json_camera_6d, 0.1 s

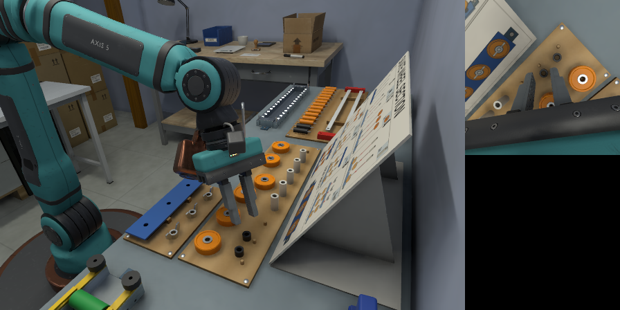R 20 100 511, 25 95 16, -86 30 -41, 25. Camera 397, -6 -87 -49
{"arm": {"position": [0.020, 0.100, 0.511], "rotation": [0.439, 0.039, -0.897, -0.863, 0.297, -0.409], "gripper": 0.025}}

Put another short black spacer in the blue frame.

{"arm": {"position": [0.020, 0.107, 0.516], "rotation": [0.439, 0.039, -0.897, -0.863, 0.297, -0.409], "gripper": 0.025}}
